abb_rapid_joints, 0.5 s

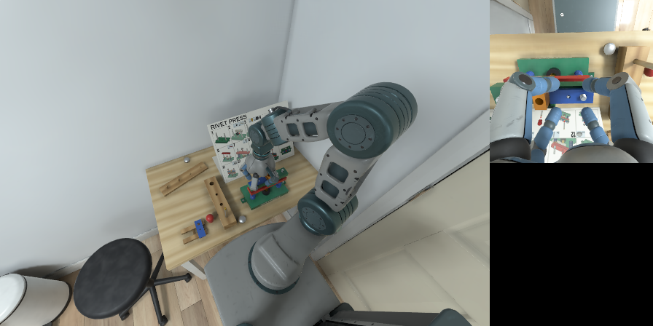R joints 78 -90 -2 138 0 43 -31, 344 -113 161, 1 0 -100, 74 68 1, 57, tips 0 -39 157, 37 0 157, 0 37 157, -37 0 157. Torso joints 589. Base. Head -28 52. Camera 6 128 794, 54 -29 -79, -47 -88 0
MoveAbsJ [78.4,-89.7,-1.6,137.7,0.1,43.3,-31.2], vmax, fine, tool0;
g_MoveTo 56.6;
Set_thumb [0.0,-38.5,157.3];
Set_index [37.0,0.0,157.1];
Set_middle [0.0,37.0,157.1];
Set_ring [-37.0,0.0,157.4];
Set_torso [588.8];
Set_base [0.0,0.0,0.0];
Set_head [-28.0,51.9];

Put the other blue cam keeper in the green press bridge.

MoveAbsJ [78.3,-90.0,-3.5,137.0,0.0,45.9,-30.9], vmax, fine, tool0;
g_MoveTo 63.6;
Set_thumb [0.0,-41.5,157.3];
Set_index [41.6,0.0,157.5];
Set_middle [0.0,41.0,157.1];
Set_ring [-41.3,0.0,157.6];
Set_base [0.1,0.0,0.0];
Set_head [-27.8,51.9];
